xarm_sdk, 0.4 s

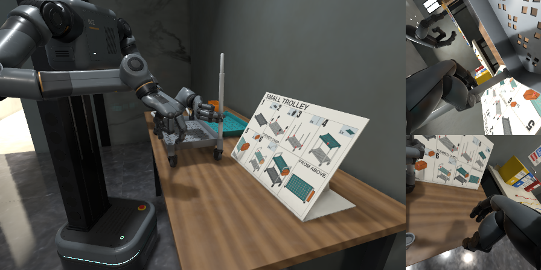R 496 -300 173, -1 0 -100, 97 -26 -1, 50, tips 16 13 123, 27 80 125, 6 80 125, -13 40 66. L 629 -97 186, 97 -17 -16, 17 99 -1, 8, tips 17 -34 123, 25 -59 124, 6 -58 124, -14 -43 56. Base. Camera 707 -908 413, -17 92 -35, 98 18 0
right.set_servo_cartesian([495.5, -300.1, 173.1, -179.4, 0.2, 74.9])
right.set_gripper_position(443)
right.move_thumb(16.5, 13.3, 123.4)
right.move_index(26.5, 79.6, 124.9)
right.move_middle(5.6, 80.2, 124.6)
right.move_ring(-13.1, 40.2, 66.3)
left.set_servo_cartesian([629.4, -97.0, 185.6, -178.1, 81.0, 172.1])
left.set_gripper_position(72)
left.move_thumb(16.7, -33.8, 122.8)
left.move_index(24.6, -58.9, 124.5)
left.move_middle(5.6, -58.0, 123.6)
left.move_ring(-13.6, -43.1, 56.2)
base.move(0.0, 0.0, 0.0)

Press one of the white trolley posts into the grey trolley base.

right.set_servo_cartesian([495.3, -299.9, 173.4, -179.4, 0.2, 74.9])
right.move_thumb(16.5, 12.9, 123.4)
right.move_index(26.4, 79.6, 124.9)
right.move_middle(5.6, 80.1, 125.0)
right.move_ring(-13.4, 40.8, 65.6)
left.set_servo_cartesian([629.0, -97.4, 180.6, -177.2, 81.0, 173.0])
left.set_gripper_position(0)
left.move_thumb(21.9, -67.0, 107.6)
left.move_index(23.1, -40.2, 116.4)
left.move_middle(5.6, -42.9, 115.9)
left.move_ring(-13.4, -42.7, 56.6)
